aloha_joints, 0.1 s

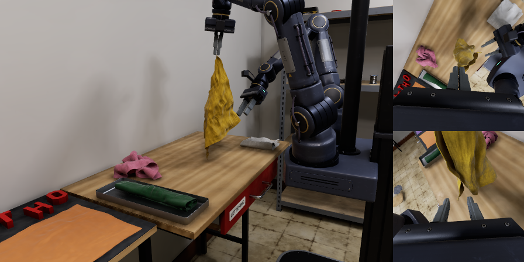R joints -7 18 22 126 36 18 -64, 363 48 1002, 20 70 -68, 86 -46 -22, 38. L joints -31 18 1 62 -22 103 -33, 442 125 1247, 14 0 -99, -85 -51 -12, 2. Torso joints 488. Base. Camera -107 1166 1219, 52 -82 -24, -85 -52 -3
[-0.545, 0.314, 0.025, 1.077, -0.391, 1.798, -0.568, 0.01, -0.122, 0.308, 0.384, 2.199, 0.621, 0.314, -1.121, 0.34, 0.488, 0.000, 0.000, 0.000]

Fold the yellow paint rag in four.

[-0.545, 0.313, 0.025, 1.077, -0.391, 1.799, -0.569, 0.02, -0.140, 0.372, 0.403, 2.195, 0.633, 0.243, -1.126, 0.37, 0.488, 0.000, 0.000, 0.000]
